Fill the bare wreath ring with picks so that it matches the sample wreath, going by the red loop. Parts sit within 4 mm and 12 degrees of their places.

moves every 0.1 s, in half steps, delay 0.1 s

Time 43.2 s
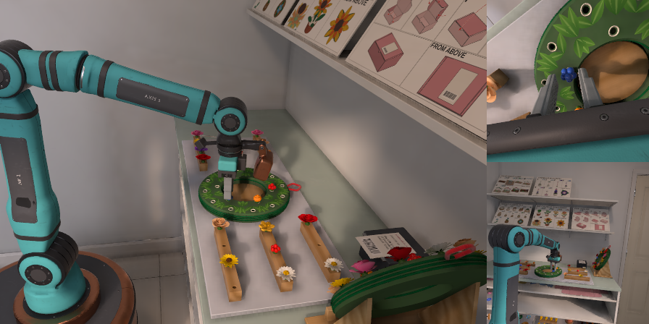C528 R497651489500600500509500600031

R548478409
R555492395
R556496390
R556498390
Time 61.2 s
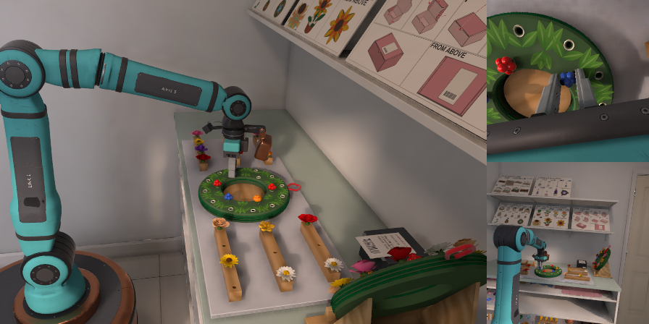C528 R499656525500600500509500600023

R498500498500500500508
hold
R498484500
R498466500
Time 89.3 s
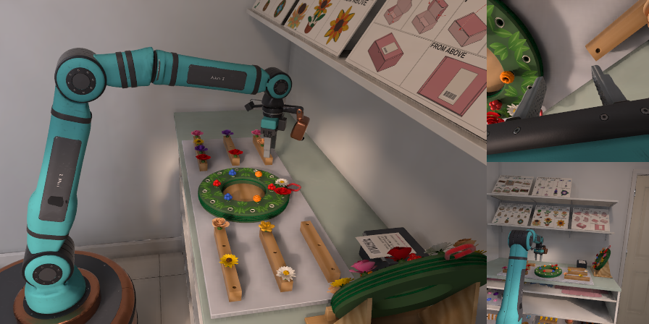C528 R529647551500600499526501596066

R481496622502468500500
R481496622502468500500
R481498622502468500500
R481498622502470500500
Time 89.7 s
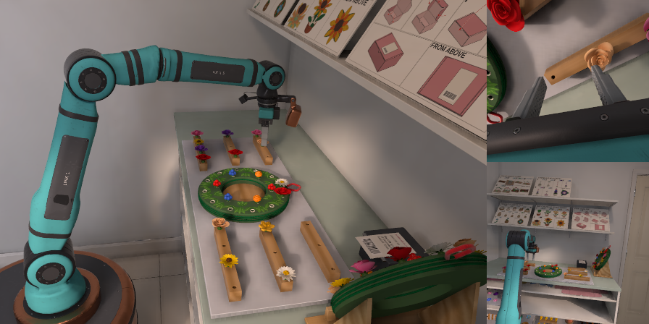C528 R525647573500600499507501600066

R481498619500470502500
R481498608500468502500
R485500593502468500500
R487500571502474500500
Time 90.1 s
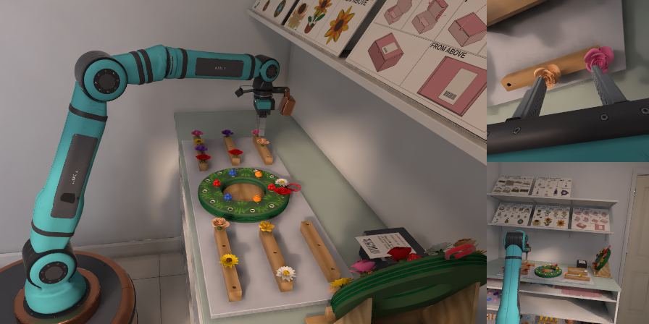C528 R522647594500600499487501599066

R490500551502480500500
R492500529502488500500
hold
hold
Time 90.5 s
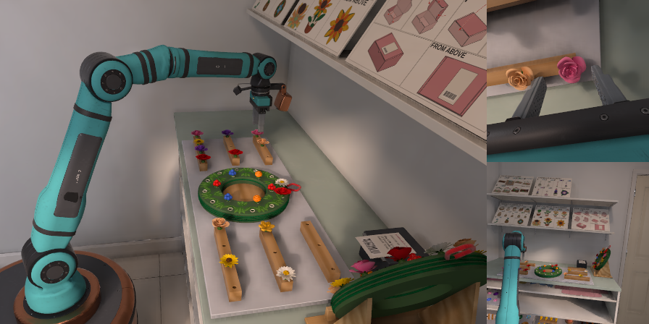C528 R521647603500600499475500597066

hold
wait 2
R495512503500500500490
R492528506
R492538506
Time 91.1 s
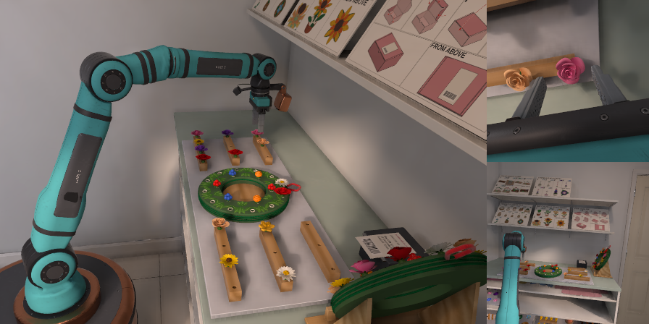C528 R521649603500600500475500597058

R495536503
R496526499
R498516500
hold
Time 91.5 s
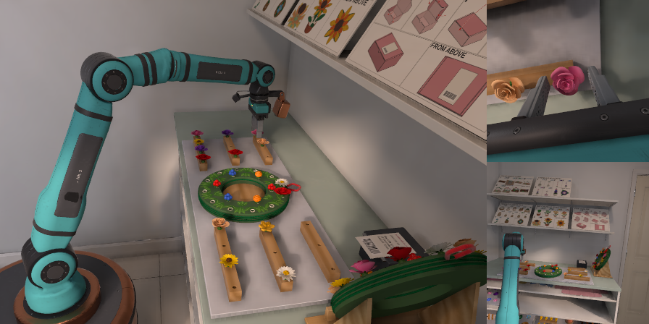C528 R520655604500600500475500597056

R498502500500500500480
hold
hold
R497498497
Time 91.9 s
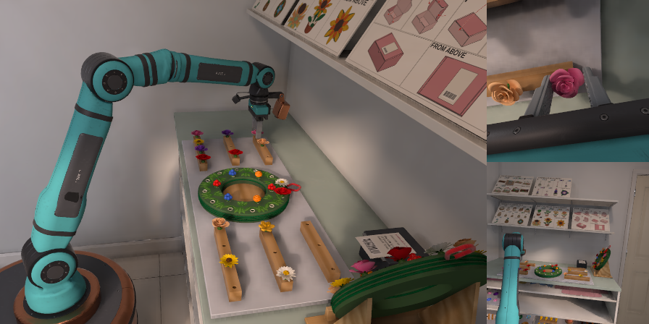C528 R520656604500600500475500597043

hold
R499498498500500498493
R499498498500500500504
hold
hold
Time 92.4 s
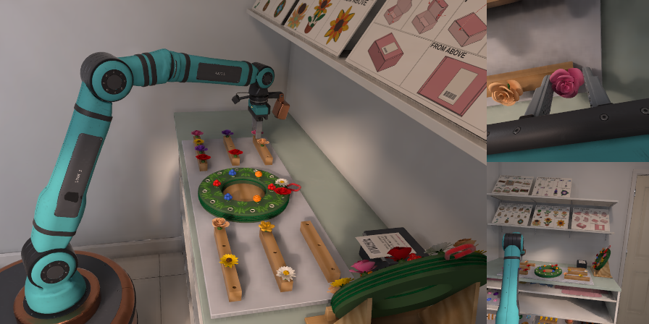C528 R520656604500600500475500597043

hold
hold
R499478498
R497456495
R498432485
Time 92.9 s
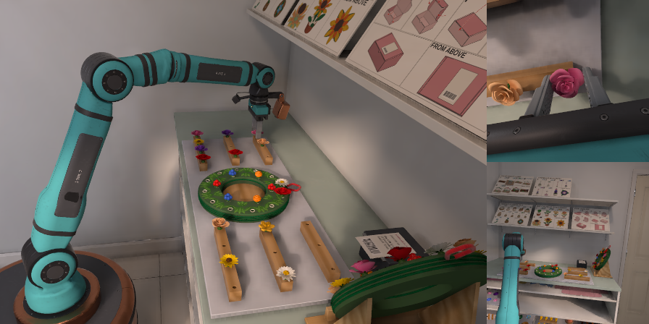C528 R520656604500600500475500597043

R500422467
R503432431
R505454398
R506476373
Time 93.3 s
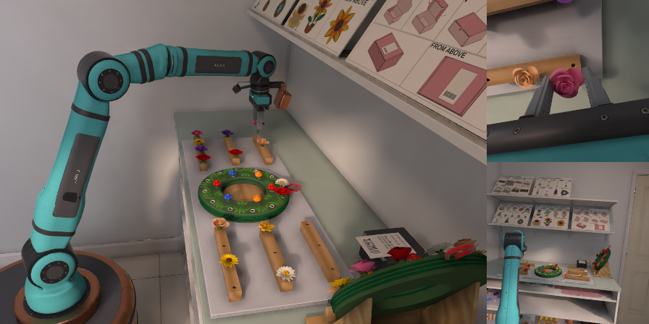C528 R520644599500600500475500597043

R506490365
R506494365
R506496365
R506496363
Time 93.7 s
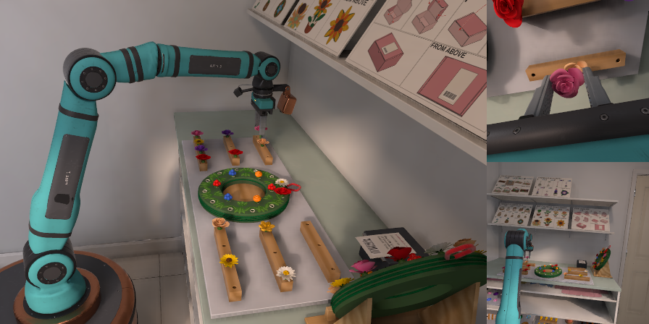C528 R522641577500600500475500597043

R506498363
R506498363
R506498365
R506496363
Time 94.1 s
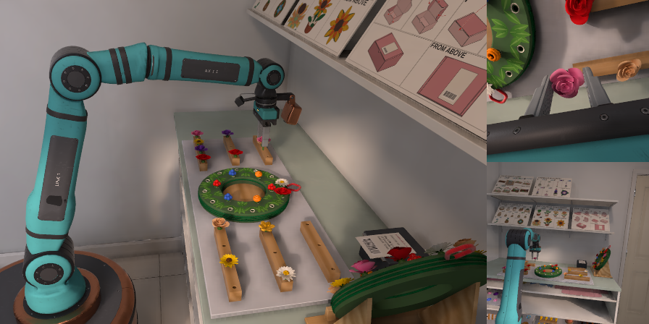C528 R523641553499600500475500597043

R506496363
R506496363
R506498365
R506498365
